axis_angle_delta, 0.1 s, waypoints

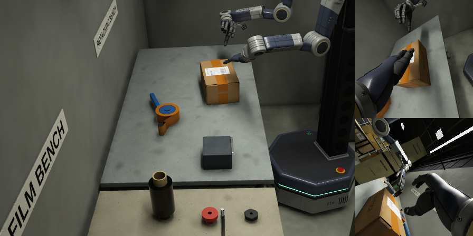R 457 -135 214, 46 74 -50, -14 61 78, 70, tips 15 4 125, 24 89 125, 6 89 125, -10 40 66, -21 40 60. L 479 126 156, 2 -10 -99, -17 98 -10, 30, tips 56 -104 74, 27 -144 97, 4 -153 103, -18 -143 100, -39 -121 88. Base. Camera 1093 1782 1113, -15 -82 -56, -97 23 -8

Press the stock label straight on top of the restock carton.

right position: 0.0 0.0 0.0; rotation: -0.57 -0.17 -0.80 0.1; gripper: 7.0; thumb: 0.0 0.1 0.0; index: 0.0 0.0 0.0; middle: 0.0 -0.1 0.0; ring: 0.0 0.0 0.0; little: 0.1 0.0 -0.1
left position: -0.1 2.1 1.7; rotation: 0.36 0.89 -0.27 0.2; gripper: 2.9; thumb: 0.0 0.0 0.0; index: 0.0 0.1 0.1; middle: 0.0 -0.1 -0.1; ring: 0.0 -0.3 -0.4; little: 0.0 -0.1 -0.2
base: 0.0 0.0 0.0
